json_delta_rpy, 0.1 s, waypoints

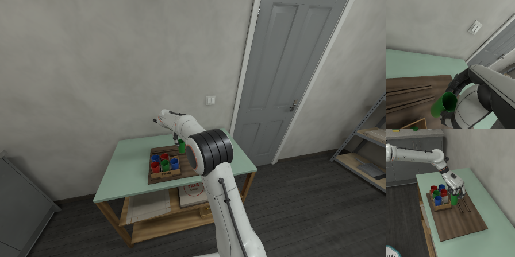R 769 137 192, 1 0 -100, 76 -64 1, 46, tips 21 33 176, 33 101 178, 9 100 178, -15 60 80, -31 59 73. Camera 31 146 770, 84 -11 -54, -13 -99 0

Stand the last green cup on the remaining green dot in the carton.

{"arm": {"position": {"x": -38.5, "y": 51.0, "z": -1.4}, "rotation": {"roll": 0.4, "pitch": 0.6, "yaw": 0.6}, "grip": 0.23, "thumb": {"thumb_x": 0.8, "thumb_y": 7.0, "thumb_z": -1.5}, "index": {"index_x": -0.1, "index_y": -3.1, "index_z": -1.0}, "middle": {"middle_x": 0.0, "middle_y": -3.1, "middle_z": -1.0}, "ring": {"ring_x": -0.3, "ring_y": 0.5, "ring_z": -0.4}, "little": {"little_x": 0.7, "little_y": -0.3, "little_z": 0.7}}}
